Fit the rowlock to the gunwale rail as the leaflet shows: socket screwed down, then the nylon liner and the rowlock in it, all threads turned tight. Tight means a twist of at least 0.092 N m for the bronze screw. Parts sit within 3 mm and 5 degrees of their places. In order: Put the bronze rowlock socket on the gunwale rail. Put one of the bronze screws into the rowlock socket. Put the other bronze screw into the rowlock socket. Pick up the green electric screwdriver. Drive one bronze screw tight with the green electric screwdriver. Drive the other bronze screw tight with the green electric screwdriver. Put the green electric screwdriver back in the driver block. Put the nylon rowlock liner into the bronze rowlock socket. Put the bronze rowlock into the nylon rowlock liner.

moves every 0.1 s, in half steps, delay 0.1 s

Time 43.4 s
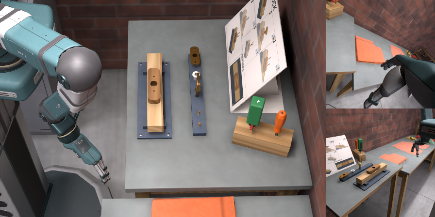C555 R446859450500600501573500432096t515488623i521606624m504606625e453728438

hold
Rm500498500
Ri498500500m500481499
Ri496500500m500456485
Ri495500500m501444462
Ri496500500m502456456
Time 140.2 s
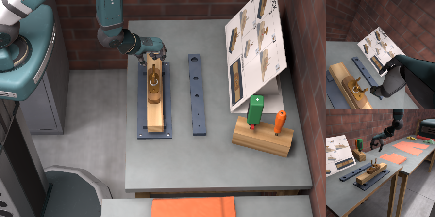C555 R490838537512599509594486532028t515517624i515577625m506544574e456702518

R495482484509500463500
R495482484509500461500
R495482486509500465500
R495486488508502469500
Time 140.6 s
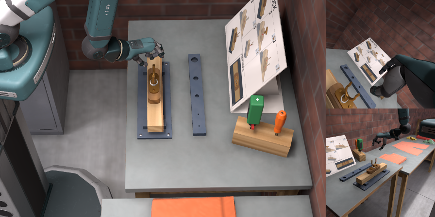C555 R490833534537591515586460530028t515517624i515577625m506544574e462709519

R497490490506502476500
R496494494503500482500
R498498496503500490500
R500500498
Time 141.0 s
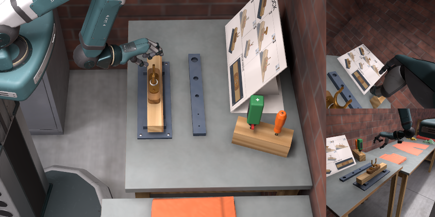C555 R490830532553583519578444528028t515517624i515577625m506544574e466717519

R500500500500500498500
R500500500
hold
hold
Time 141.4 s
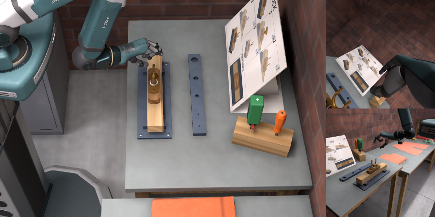C555 R490830532554582519577442527028t515517624i515577625m506544574e466719519

hold
hold
hold
hold
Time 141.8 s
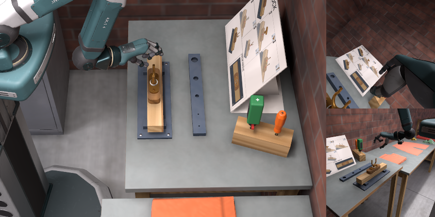C555 R490830532554582519577442527028t515517624i515577625m506544574e467719519

hold
hold
hold
hold
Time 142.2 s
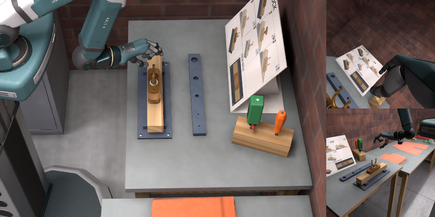C555 R490830532554582519577442527028t515517624i515577625m506544574e467719519

done
